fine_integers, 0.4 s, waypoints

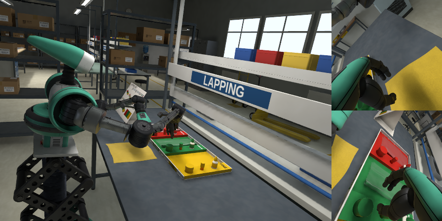R 612 -91 967, 12 -2 -99, 24 97 1, 39, tips 15 20 124, 24 74 125, 6 74 125, -10 40 66, -21 39 59. L 429 -60 965, 6 -7 -100, 11 99 -6, 38, tips 15 -20 124, 24 -73 125, 6 -73 125, -10 -40 66, -22 -39 59. Base. Camera -89 -1195 1491, 49 83 -27, 87 -48 11
61187,-9143,96655,3709,30015,-23,3857,1527,2000,12433,2381,7359,12493,599,7355,12525,-1020,4010,6576,-2150,3892,5926,42941,-5989,96468,1594,30720,-998,3824,1480,-2023,12437,2366,-7347,12536,632,-7347,12516,-997,-3984,6623,-2165,-3918,5936,0,0,0

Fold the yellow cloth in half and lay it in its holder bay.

52142,-3614,93700,1734,31045,2,3876,1537,1982,12434,2378,7365,12490,596,7362,12522,-1025,4002,6579,-2089,3903,5862,32977,-2072,93543,1582,31237,-285,3895,1497,-1959,12435,2363,-7390,12533,629,-7354,12512,-1001,-3976,6624,-2143,-3920,5942,4,-6,-1
